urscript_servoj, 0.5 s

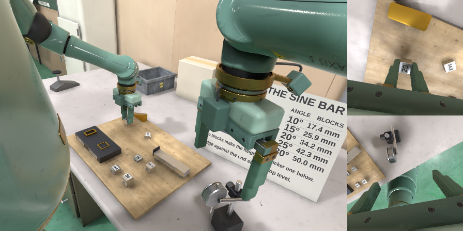R joints 75 36 -90 117 106 -106 115, 360 -120 285, 0 0 -100, 0 -100 0, 110. L joints 16 49 -37 77 75 -81 61, 363 425 54, -1 0 -100, 42 -91 -1, 23. Torso joints 476. Camera 159 -308 514, 43 75 -50, 89 -45 8
servoj([1.3070, 0.6253, -1.5759, 2.0478, 1.8520, -1.8434, 2.0134]) # right
rq_move(0) # right
servoj([0.2815, 0.8502, -0.6498, 1.3470, 1.3109, -1.4068, 1.0721]) # left
rq_move(201) # left
set_torso([0.476])

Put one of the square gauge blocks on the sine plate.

servoj([0.2165, 0.9565, -0.7535, 1.6832, 1.2738, -1.5036, 0.7695]) # left
rq_move(255) # left
